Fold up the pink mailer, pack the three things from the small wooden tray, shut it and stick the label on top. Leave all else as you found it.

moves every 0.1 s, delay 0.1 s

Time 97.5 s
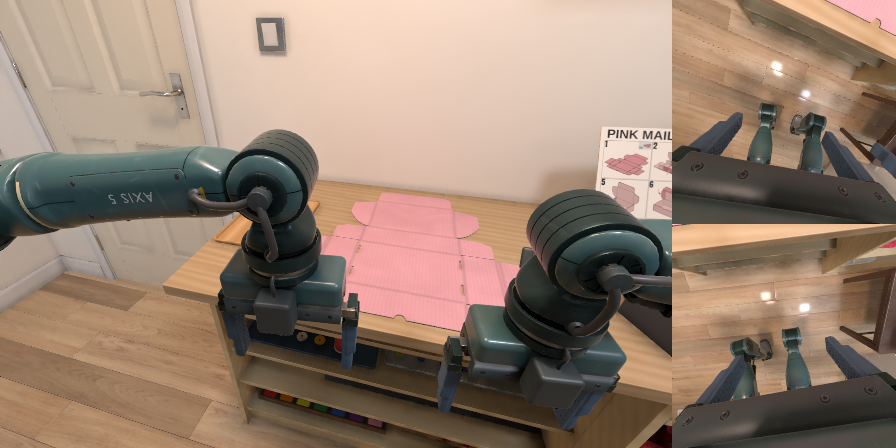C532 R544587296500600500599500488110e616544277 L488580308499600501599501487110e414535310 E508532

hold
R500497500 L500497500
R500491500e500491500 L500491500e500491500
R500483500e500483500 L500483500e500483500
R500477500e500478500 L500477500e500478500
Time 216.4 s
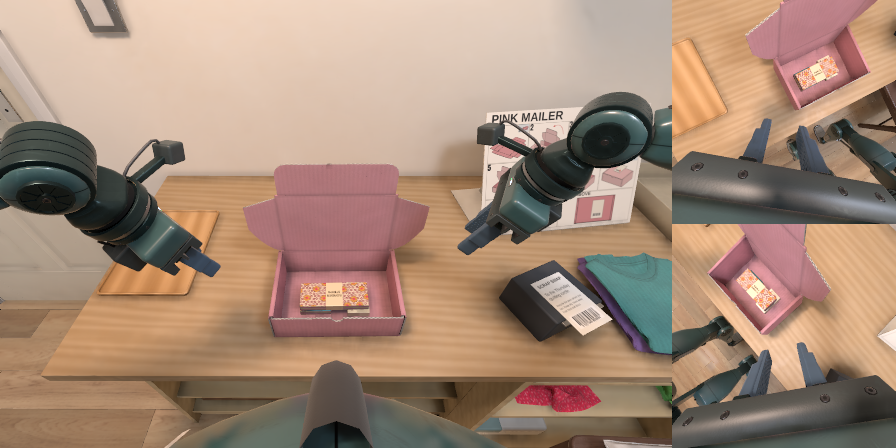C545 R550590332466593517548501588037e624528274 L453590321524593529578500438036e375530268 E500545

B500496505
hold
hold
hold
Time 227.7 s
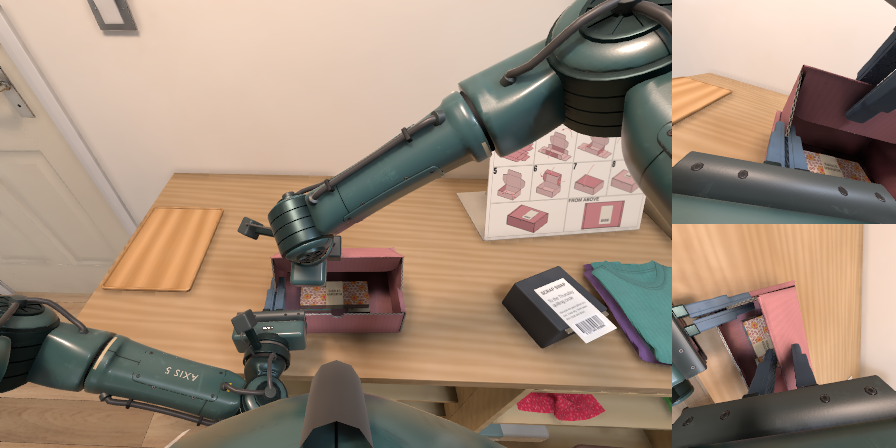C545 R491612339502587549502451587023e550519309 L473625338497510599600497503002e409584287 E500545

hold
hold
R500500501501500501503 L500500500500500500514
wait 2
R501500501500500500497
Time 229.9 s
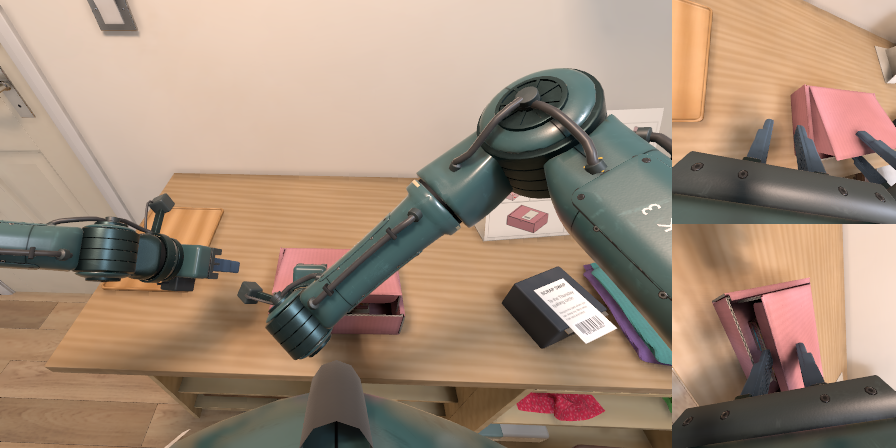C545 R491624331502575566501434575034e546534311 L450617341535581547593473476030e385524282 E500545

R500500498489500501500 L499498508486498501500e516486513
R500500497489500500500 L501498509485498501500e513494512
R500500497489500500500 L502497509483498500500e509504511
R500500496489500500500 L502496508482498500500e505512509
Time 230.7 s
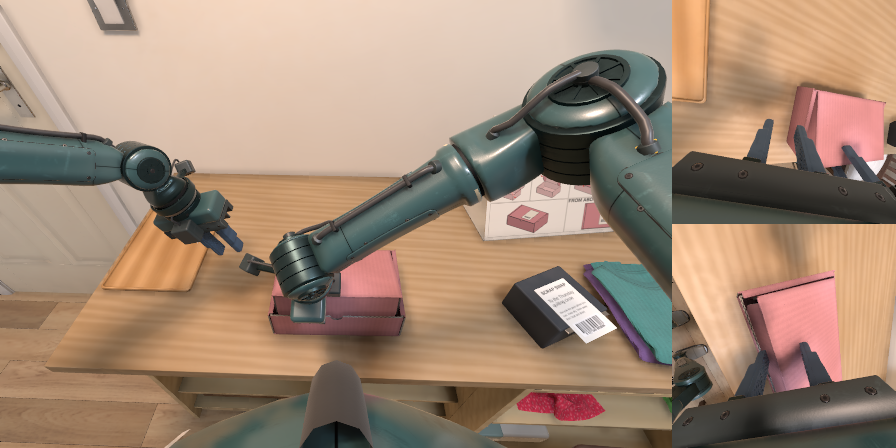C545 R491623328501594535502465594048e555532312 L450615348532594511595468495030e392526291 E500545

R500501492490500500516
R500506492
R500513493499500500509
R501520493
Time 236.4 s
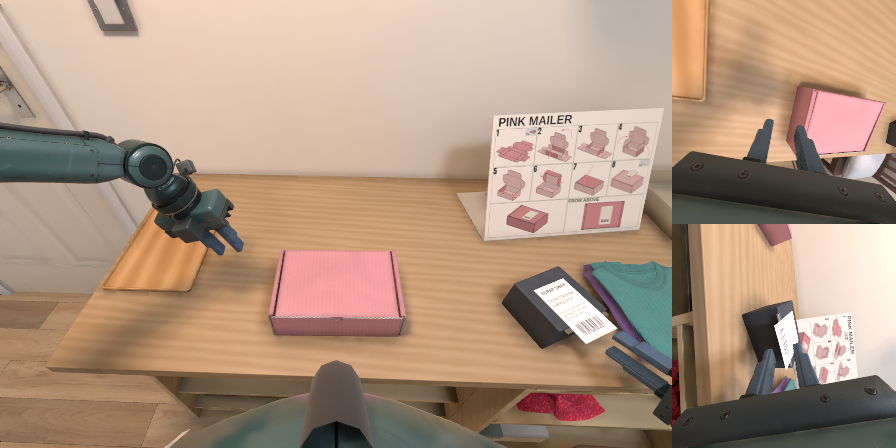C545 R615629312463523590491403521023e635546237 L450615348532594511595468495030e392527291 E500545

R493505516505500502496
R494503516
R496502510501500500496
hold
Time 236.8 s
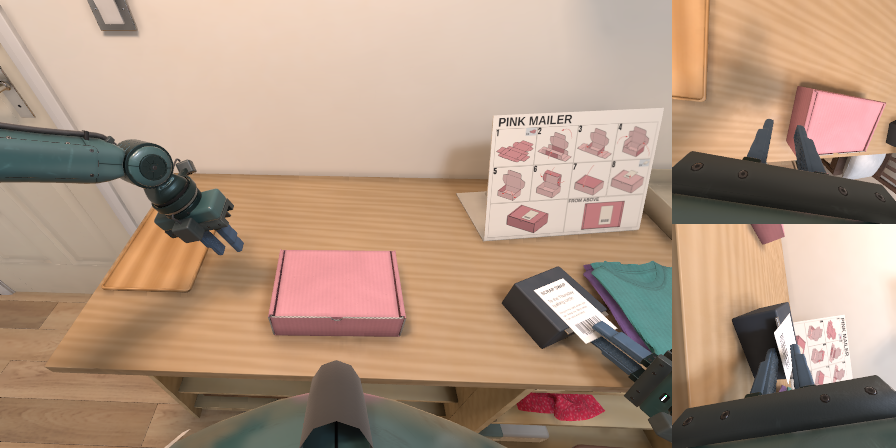C545 R613631318462517591493402516015e635551240 L450615348532594511595468495030e392527291 E500545

hold
R500500500500500500496
hold
R500500500500500500497
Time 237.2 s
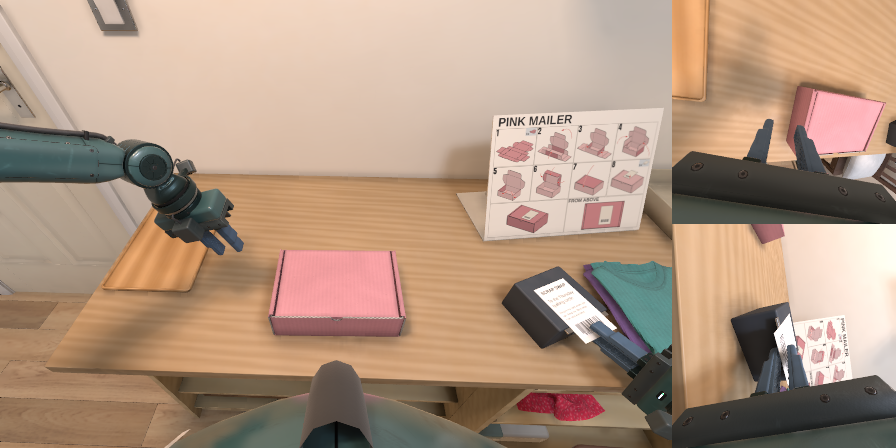C545 R613631318462517591493402516011e635551241 L450615348532594511595468495030e392527291 E500545

hold
R500500500500500500497
hold
hold
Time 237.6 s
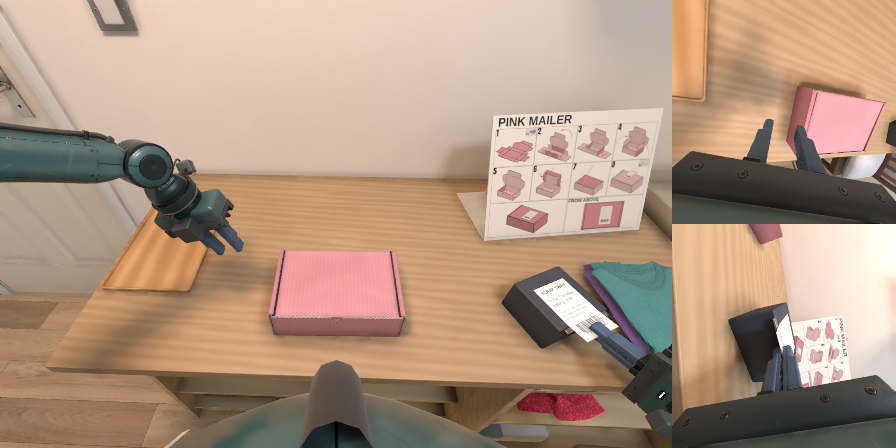C545 R613630319462516591494401515000e635551241 L450615348532594511595468495030e392527291 E500545

hold
R500495501493500497500
R499485503487500495500
R498477506486500494500
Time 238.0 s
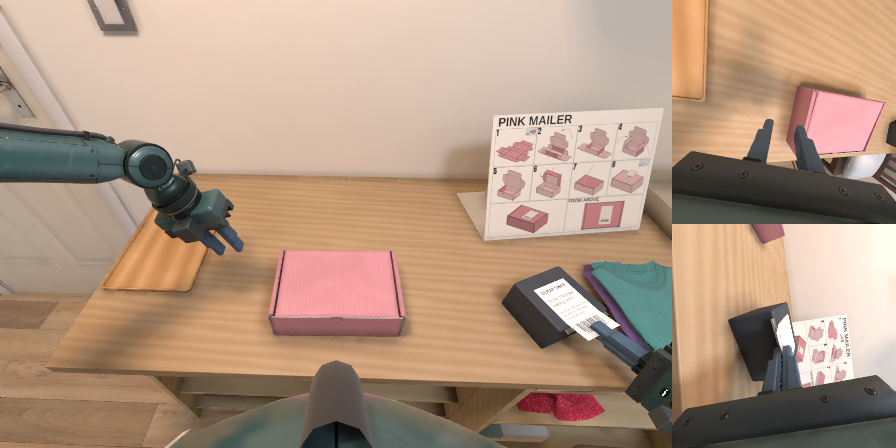C545 R612627319463526589491403524000e635545237 L450615348532594511595468495030e392527291 E500545

R498477507487501494500
R498477506490501495500
R498475505494500497500
R500474503497500499500
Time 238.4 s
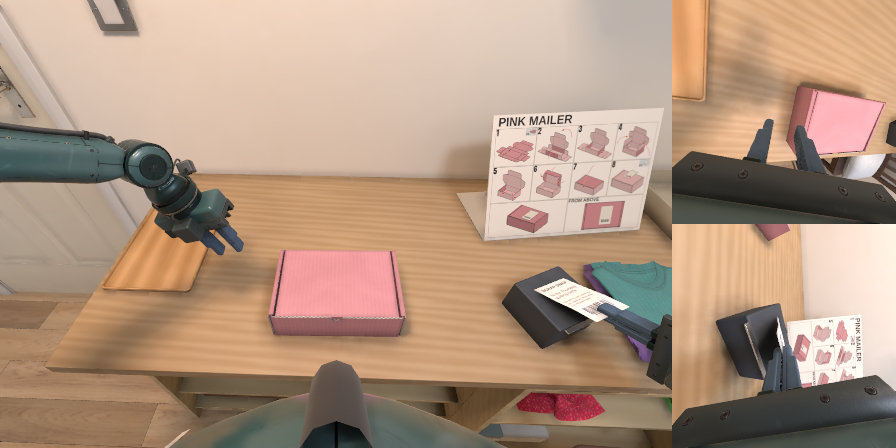C545 R611617321466541584484409538000e635533230 L450615348532594511595468495030e392527291 E500545

R501474500498500499500
R501475497497500499500
R502477495496500498500
R502486496497500499500
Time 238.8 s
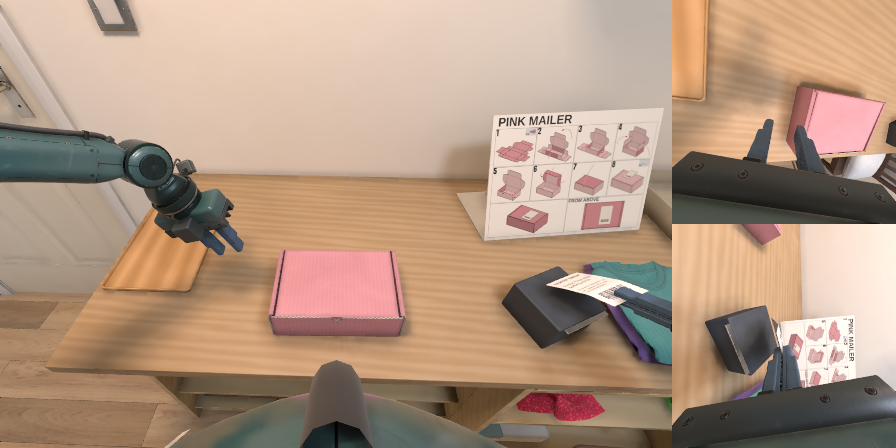C545 R612606320467546582482411543000e633524225 L450615348532594511595468495030e392527291 E500545

hold
R500500500500499500500
hold
hold
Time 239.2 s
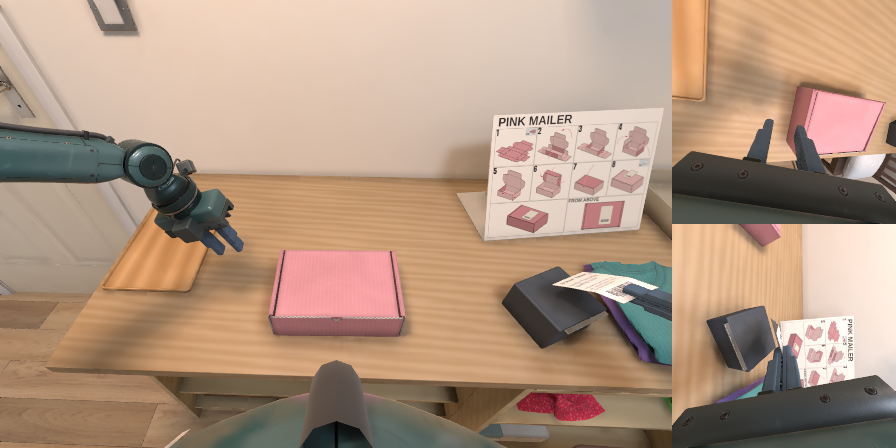C545 R612604320466547582482412543000e633523224 L450615348532594511595468495030e392527291 E500545

R489500502501502500500 L503500501500500501506
R479501504501503501500 L506500501e503502503
R475501504501503501500 L507501501500499502500e504504504
R475500504501503500500 L506501501500499503500e504503504
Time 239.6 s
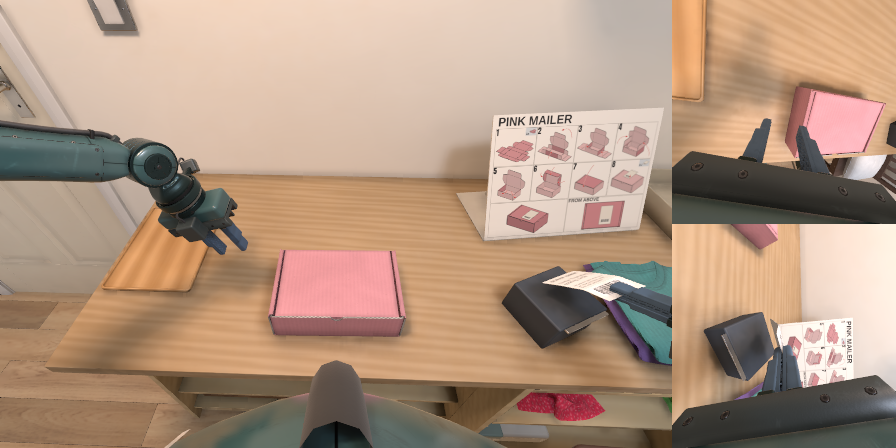C545 R605604321469546583484411543000e634527222 L452615349530595511595470495036e393527292 E500545

R473500504501502500500 L507500502e506500505
R473500503502501500500 L507500502500500502500e506500505
R475500503502502500500 L506501501500500502500e504503504
R476500504501503500500 L506501501500500502500e503503503
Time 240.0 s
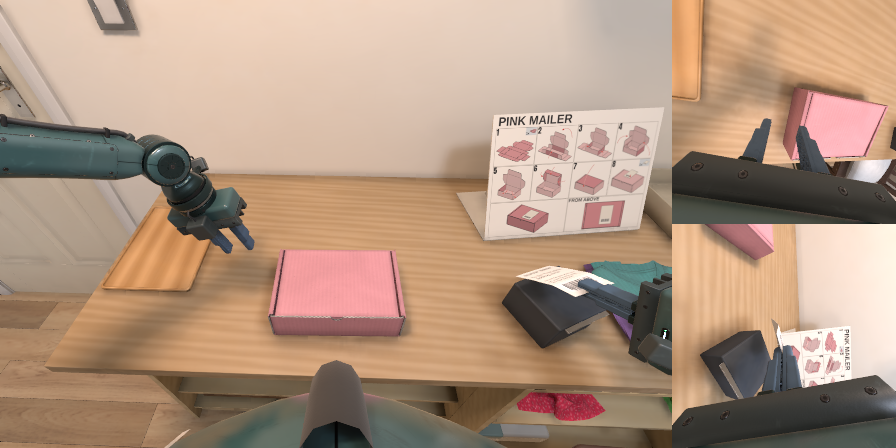C545 R595604322471544585485410541000e634532222 L455615349527596511596473495036e395527294 E500545

R476501504501503500500e503502520 L506501501500500502500e505502504
R472501505501503500500 L508500502500499503500e506503505
R458501508502504501500 L512501503500499504500e509504507
R447500512503506501500 L514502503500499505500e512504509
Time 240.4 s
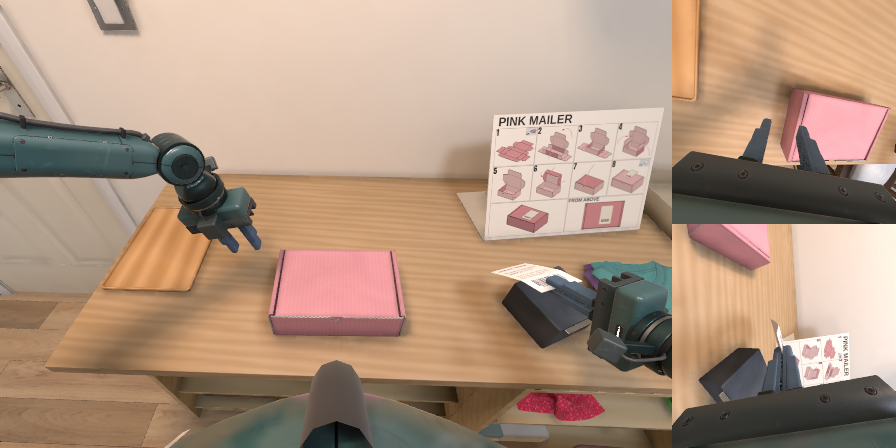C545 R579604325475542587488409540000e636537233 L459615350523597511597478496036e399529297 E500545

R447502516503506500500 L515501503501499505500
R449503519502506500500e488549552 L514501503501500505500
R444504513502506500500e478545564 L515501503500500505500
R438504504503506500500e466543571 L515501503500499505500
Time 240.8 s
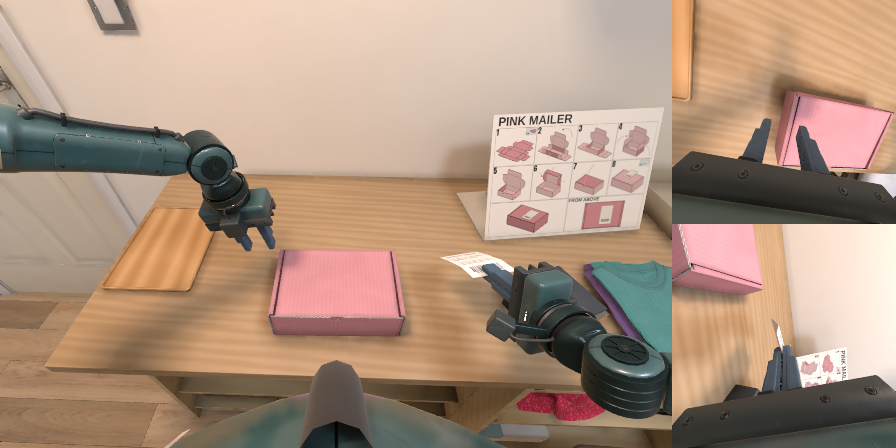C545 R555606331484539591493408538000e630558256 L465616351515598512599485497036e406529301 E500545

R437506500504507500500e454543570 L515501503500499505500
R440507500503507501500e444541562 L516501503500499505500
R441507504503507501500e437538552 L516502503500499505500
R440507507503506500500e431535542 L516502503500499505500
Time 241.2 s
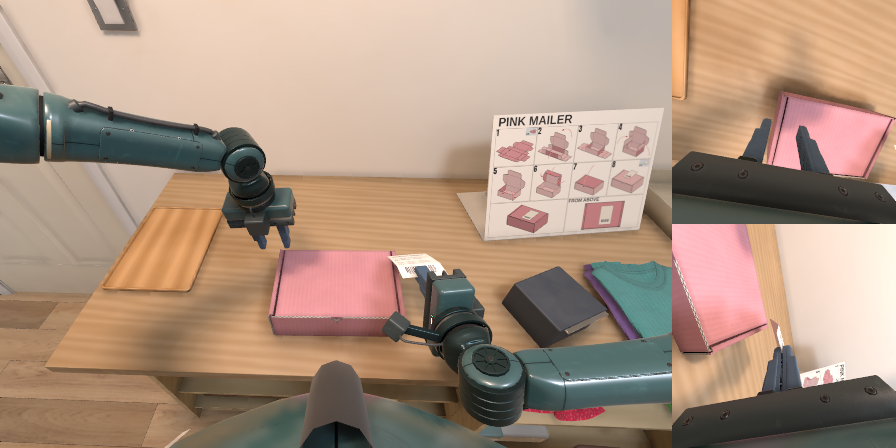C545 R532608331491535593496406535000e614572278 L471616353508599512600492499036e413528305 E500545

R439507507503506500500e429530532 L516501503500499505500
R442507507503506501500e431524522 L515501502500499505500
R462504504502504501500 L509500501501500504500
R485501501
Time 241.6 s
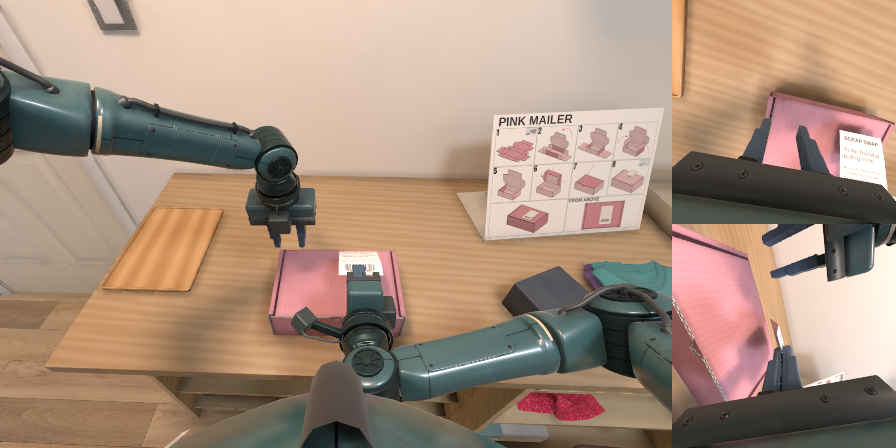C545 R506612334501531595500405531000e580586293 L478617354500599512600500500036e425528308 E500545

L501500500500500500500
hold
hold
R500506499501500500500 L520503500
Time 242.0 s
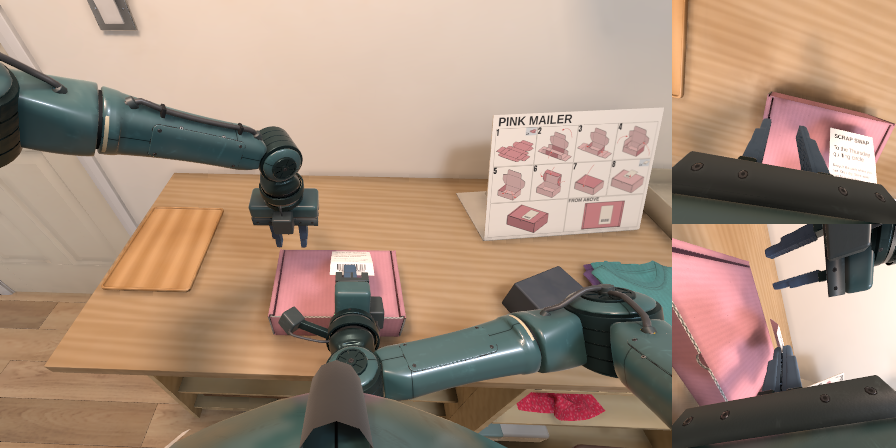C545 R506612334501531595500405531000e580586293 L478617354500599512600500500036e425528308 E500545

R499512499503500500500 L540507500
R499514499503500500500 L549509499
R499513498503500500500 L546509500e541512505
R499514497503500500500 L540512500e537512502
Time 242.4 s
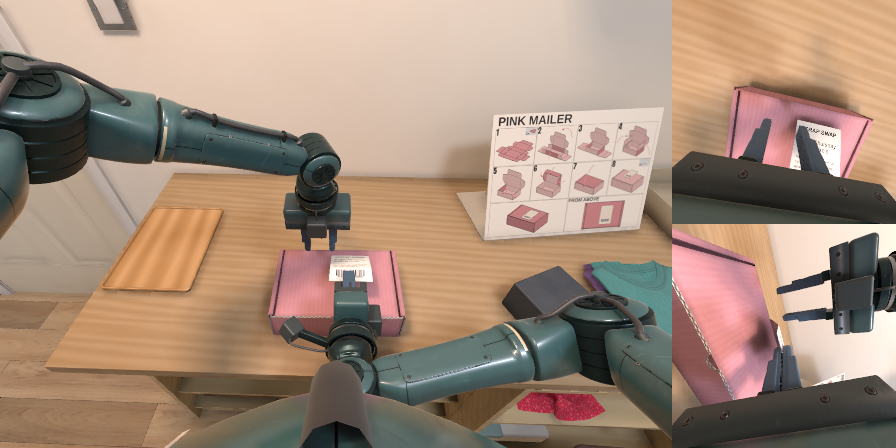C545 R505617334501527596500404527000e578589291 L497620354500599512600500500036e440533311 E500545

R500514497 L533515500e531514500
R500514497502499500500 L519518500
R500514497502499500500 L506520500
R499514498 L500517500
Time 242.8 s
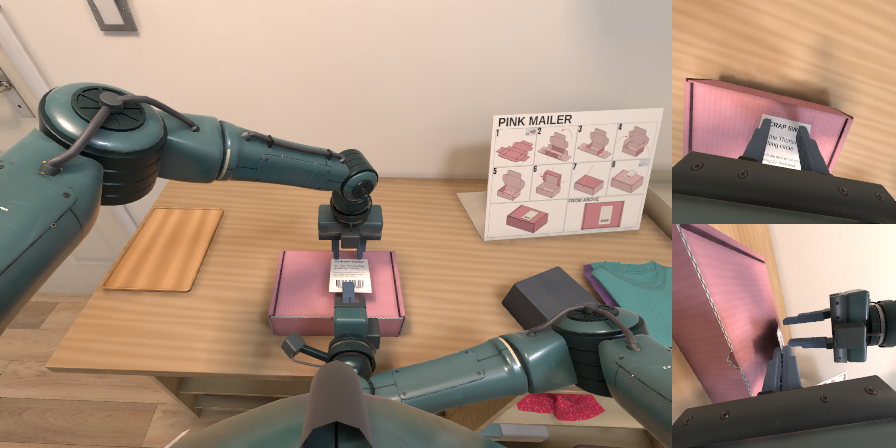C545 R505623333500524597500403524000e577591290 L506627354500599512600501500036e449538312 E500545

R500513499501500500509 L500513500
R500508499 L500507500
hold
hold
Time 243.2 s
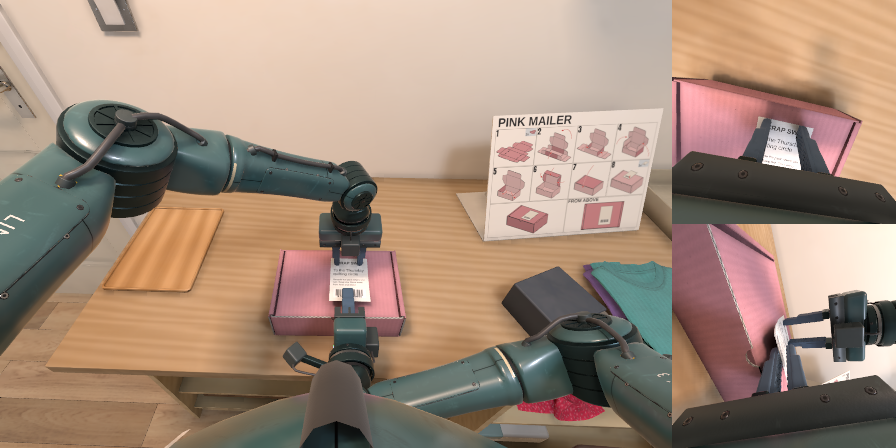C545 R505627332500522597500403522009e577593288 L506631354500599512600500500036e450542312 E500545

R501500499
R501500491
R500499483499500500500
R499499479
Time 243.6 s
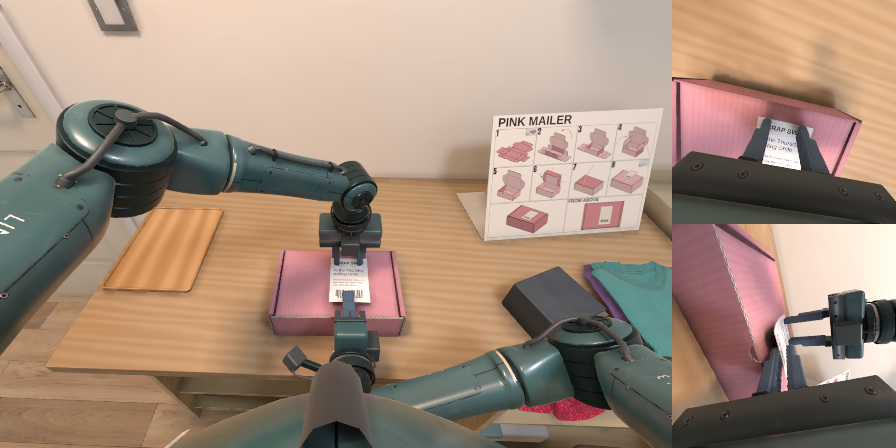C545 R505627328500523597500403523009e577594287 L506631354500599512600500500036e450542312 E500545

R500500479499500500500e498505497
R500505484497500500500
R500511490495500500500
R500518496493501500500
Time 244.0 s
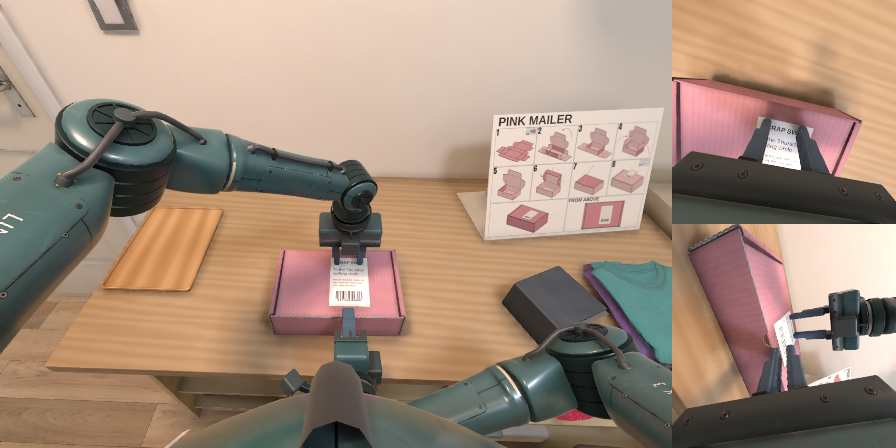C545 R505629321500527596500404527009e576596285 L506631354500599512600500500036e450541312 E500545

R500520501492501500500
R500513503
hold
R501503501499500500500
